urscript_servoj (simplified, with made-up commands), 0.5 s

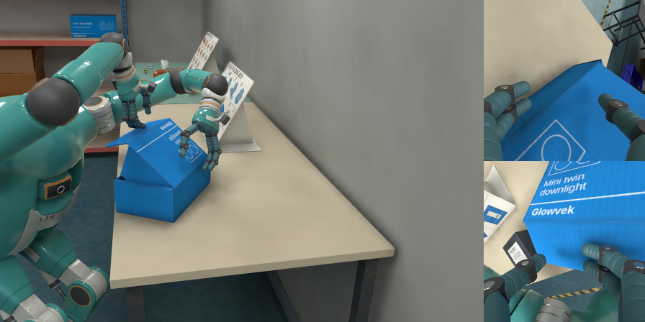R joints 153 34 -65 102 -66 75 15, 319 177 219, 3 45 -89, 7 -89 -45, 43, tips 0 -31 145, 12 29 146, -12 30 146. L joints 122 93 -70 109 -46 65 -73, 500 156 128, 6 -66 -75, -44 -69 58, 81, tips 0 50 145, 12 -49 147, -12 -48 147. Torso joints 277. Base. Camera 1013 -863 591, -32 87 -38, 93 36 3
right: servoj([2.6716, 0.5992, -1.1259, 1.7756, -1.1505, 1.3018, 0.2570])
right: rq_move(168)
right: set_thumb([0.000, -0.031, 0.145])
right: set_index([0.012, 0.029, 0.146])
right: set_middle([-0.012, 0.030, 0.146])
left: servoj([2.1233, 1.6158, -1.2283, 1.9085, -0.8093, 1.1335, -1.2664])
left: rq_move(91)
left: set_thumb([0.000, 0.050, 0.145])
left: set_index([0.012, -0.049, 0.147])
left: set_middle([-0.012, -0.048, 0.147])
set_torso([0.277])
set_base([0.000, 0.000, 0.0000])

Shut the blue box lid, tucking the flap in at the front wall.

right: servoj([2.6557, 0.6011, -1.1445, 1.8016, -1.1833, 1.2834, 0.2671])
right: rq_move(163)
right: set_index([0.012, 0.033, 0.147])
left: servoj([2.1447, 1.5870, -1.2268, 1.9523, -0.8731, 1.1420, -1.2343])
left: rq_move(90)
left: set_index([0.012, -0.049, 0.146])
left: set_middle([-0.012, -0.049, 0.147])
set_base([0.000, 0.000, 0.0001])
